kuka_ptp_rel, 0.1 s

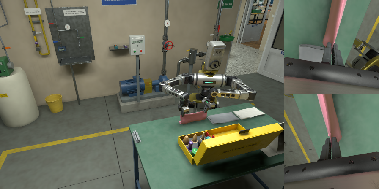R joints 89 46 -82 90 -81 104 -70, 449 -234 102, -20 2 -98, 88 44 -17, 5. L joints 94 16 -87 103 -79 83 24, 352 -36 102, -11 -17 -98, -88 -44 17, 5. Torso joints 368. Base. Camera 1784 -320 1037, -85 -17 -49, -19 98 -2

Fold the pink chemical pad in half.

R: PTP_REL {A1 0.08, A2 -1.41, A3 -0.74, A4 -2.08, A5 0.04, A6 0.26, A7 -0.58}
R: GRIP(0.0)
L: PTP_REL {A1 -0.74, A2 0.49, A3 0.08, A4 -1.08, A5 0.49, A6 -0.13, A7 -1.58}
L: GRIP(0.0)
SET_torso({t1 -1.3})
